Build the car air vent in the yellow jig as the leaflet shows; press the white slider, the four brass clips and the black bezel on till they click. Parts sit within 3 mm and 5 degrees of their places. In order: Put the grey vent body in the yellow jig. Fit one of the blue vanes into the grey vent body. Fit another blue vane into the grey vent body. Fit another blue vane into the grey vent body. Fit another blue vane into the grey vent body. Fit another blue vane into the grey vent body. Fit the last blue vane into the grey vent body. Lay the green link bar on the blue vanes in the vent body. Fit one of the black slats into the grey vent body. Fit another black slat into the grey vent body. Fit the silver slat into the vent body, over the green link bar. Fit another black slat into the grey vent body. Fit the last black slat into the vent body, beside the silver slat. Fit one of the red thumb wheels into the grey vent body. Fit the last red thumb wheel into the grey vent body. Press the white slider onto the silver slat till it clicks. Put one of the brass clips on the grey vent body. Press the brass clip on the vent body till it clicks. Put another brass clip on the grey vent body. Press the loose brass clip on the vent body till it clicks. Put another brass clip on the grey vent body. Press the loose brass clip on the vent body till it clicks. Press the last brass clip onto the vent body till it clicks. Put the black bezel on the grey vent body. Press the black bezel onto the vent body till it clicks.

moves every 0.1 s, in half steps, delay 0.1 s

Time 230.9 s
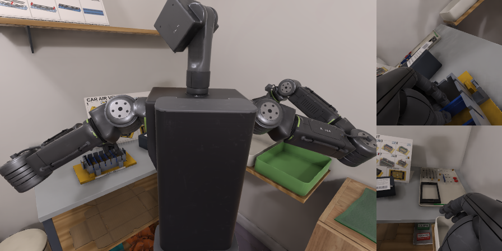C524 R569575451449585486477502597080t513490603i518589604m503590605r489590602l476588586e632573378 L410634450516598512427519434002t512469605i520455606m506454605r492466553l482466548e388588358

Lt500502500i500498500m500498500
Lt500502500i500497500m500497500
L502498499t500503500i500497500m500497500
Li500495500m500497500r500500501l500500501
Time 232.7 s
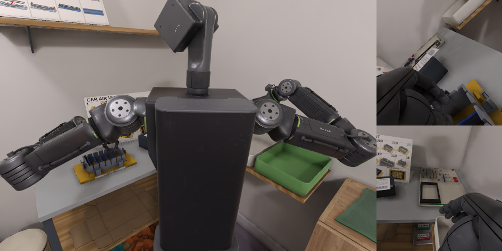C524 R569575451449585486477502597080t513490603i518589604m503590605r489590602l476588586e632573378 L410625449515598512427519434011t512472605i520448606m506449605r492466555l482467550e387586357

hold
L502482513
L503466532500502500500
L499460564500512497500
L495464591502520496500e454442608
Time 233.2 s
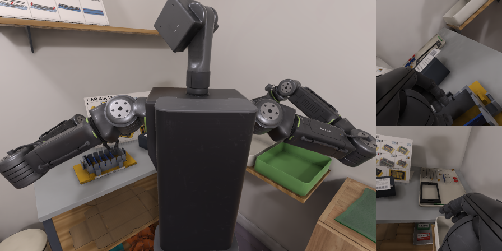C524 R569575451449585486477502597080t513490603i518589604m503590605r489590602l476588586e632573378 L411623452516598512427519434011t512473605i520448606m506449605r492466555l482467550e386585360

L499470606504510495500e458432610
L504474607504492495500
L516476603505474497500
L526478599505466497500
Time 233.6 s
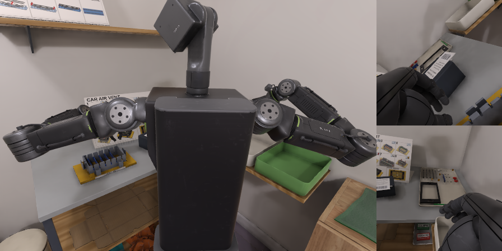C524 R569575451450585486477502597080t513490603i518589604m503590605r489590602l476588586e632573378 L411617468519598511424522439011t512473605i520448606m506449605r492466555l482467550e379575378

L528480585505468497500
L526484565505476497500
L518490539503486498500
L510494518
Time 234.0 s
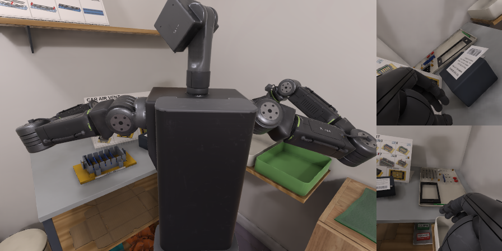C524 R569575451450585486477502597080t513490603i518589604m503590605r489590602l476588586e632573378 L415614484518597516437524426011t512473605i520448606m506449605r492466555l482467550e380577389

hold
hold
hold
hold
B503499496
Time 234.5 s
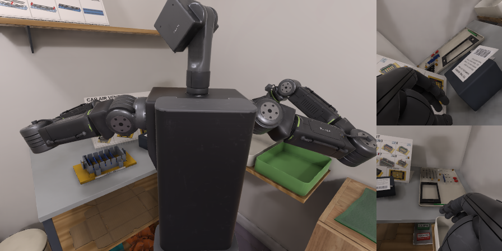C524 R569575451449585486477502597080t513490603i518589604m503590605r489590602l476588586e632573377 L416614485518597517438525426011t512473605i520448606m506449605r492466555l482467550e380577389

B511497485
B521493470
B532490455
B540487443
